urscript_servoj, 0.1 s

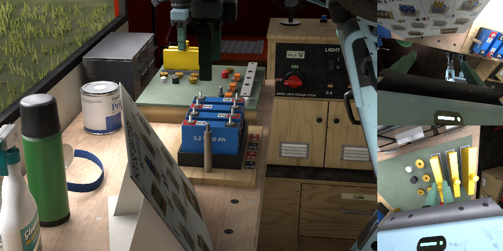R joints 121 51 -106 64 100 -87 12, 577 -462 152, 1 1 -100, -1 -100 -1, 13. L joints 3 126 36 111 -51 92 -142, 376 339 345, 0 0 -100, 0 -100 0, 110. Torso joints 467. Base. Camera 228 1389 669, 16 -91 -39, -99 -17 -2
servoj([2.1117, 0.8946, -1.8541, 1.1111, 1.7474, -1.5223, 0.2026]) # right
rq_move(226) # right
servoj([0.0608, 2.2067, 0.6365, 1.9331, -0.8929, 1.6044, -2.4778]) # left
rq_move(0) # left
set_torso([0.467])
set_base([0.000, 0.000, 0.0000])

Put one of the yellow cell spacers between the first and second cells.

servoj([2.1890, 0.8896, -1.8761, 1.1544, 1.7732, -1.5710, 0.2466]) # right
rq_move(255) # right
servoj([0.0609, 2.2056, 0.6357, 1.9336, -0.8937, 1.6043, -2.4781]) # left
